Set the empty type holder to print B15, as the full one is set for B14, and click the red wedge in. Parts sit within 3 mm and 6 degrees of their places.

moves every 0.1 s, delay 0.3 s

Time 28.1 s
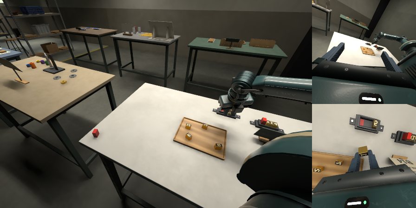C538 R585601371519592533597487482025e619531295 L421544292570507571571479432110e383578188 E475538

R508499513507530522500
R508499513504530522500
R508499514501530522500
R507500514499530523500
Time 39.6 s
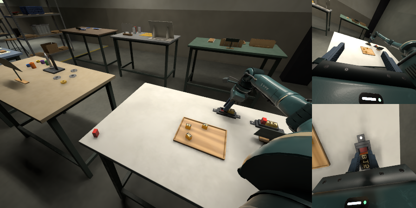C537 R595615396478597511544499590025e602560315 L421544292570507571571479432110e383578188 E475538

R502500500
hold
hold
R502500500500500499515
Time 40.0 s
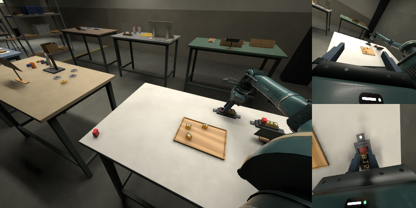C538 R596615396478597512544499590025e603560314 L421544292570507571571479432110e383578188 E475538

hold
hold
hold
R499499500
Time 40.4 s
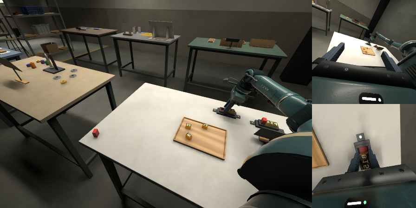C538 R596615396478597512544499590032e602560315 L421544292570507571571479432110e383578188 E475538

R499494500
R498488499
R487480497
R472475494500499501500
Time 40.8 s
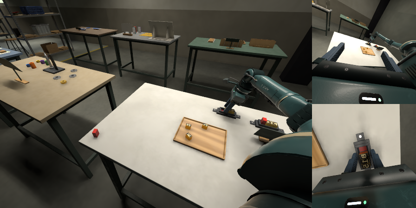C538 R596615396479597512544499590040e603560315 L421544292570507571571479432110e383578188 E475538

R457477490500497502500
R446483487500497502500
R441489486500497502500
R438492486500496502500
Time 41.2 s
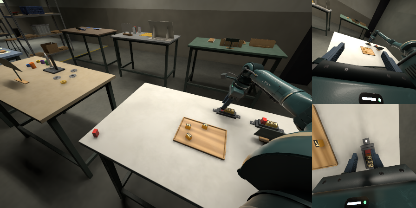C537 R585605394477597512543499591040e605557312 L421544292570507571571479432110e383578188 E475538

R438495486500495503500
R439496486500495503500
R439497485500495503500
R438497485500496502500
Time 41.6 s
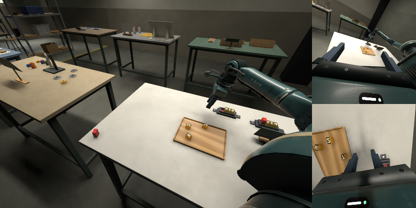C538 R560602387474596511538500593040e604558313 L421544292570507571571479432110e383578188 E475538

R438498486501496502500
R438499486501495503500
R439500486500494503500
R439500486500494503500
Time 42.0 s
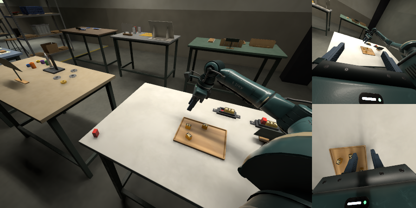C538 R537600382471595509532500595040e599563317 L421544292570507571571479432110e383578188 E475538

R439500486501495503500
R438500485501495503500
R439501485500495503500
R439501486500495503500
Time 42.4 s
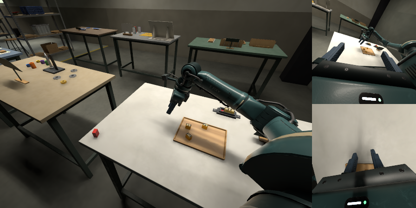C538 R508600375466594508524501597040e582570325 L421544292570507571571479432110e383578188 E475538

R439502486501495503500
R439502486501496502500
R439503485501496502500
R439503485501496503500
